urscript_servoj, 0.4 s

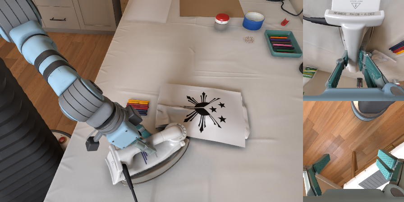R joints 32 0 77 0 -109 0, 454 -212 150, 0 0 -100, 0 100 0, 120. L joints 41 6 38 -22 -67 80, 528 363 89, 20 43 -88, -97 24 -10, 24. Torso joints 443. Camera 765 211 585, -53 38 -76, 61 79 -2
servoj([0.5615, -0.0005, 1.3454, -0.0007, -1.9069, 0.0002]) # right
rq_move(0) # right
servoj([0.7204, 0.1032, 0.6689, -0.3891, -1.1751, 1.4039]) # left
rq_move(204) # left
set_torso([0.443])

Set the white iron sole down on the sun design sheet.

servoj([0.5625, -0.0014, 1.3436, -0.0017, -1.9064, 0.0001]) # right
servoj([0.7247, 0.1064, 0.6565, -0.3880, -1.1588, 1.4090]) # left
rq_move(254) # left
